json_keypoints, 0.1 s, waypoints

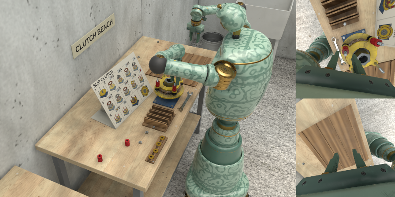R 369 -390 216, 0 0 -100, -98 20 0, 43. L 339 73 173, 0 0 -100, 86 -51 1, 39. Base. Camera -143 1514 1273, 32 -70 -63, -91 -41 -1
{"right": {"points": [369.4, -390.0, 336.1, 400.2, -396.3, 216.1, 338.6, -383.8, 216.1]}, "left": {"points": [338.5, 72.8, 293.1, 364.6, 57.6, 173.2, 313.6, 87.5, 172.9]}, "base": [0.0, 0.0, 0.000]}

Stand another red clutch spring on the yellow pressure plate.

{"right": {"points": [368.8, -389.7, 336.7, 399.4, -396.1, 216.6, 337.8, -383.8, 216.7]}, "left": {"points": [355.1, 135.4, 323.1, 380.4, 119.6, 203.1, 329.4, 149.5, 203.0]}, "base": [0.3, 0.1, -0.001]}
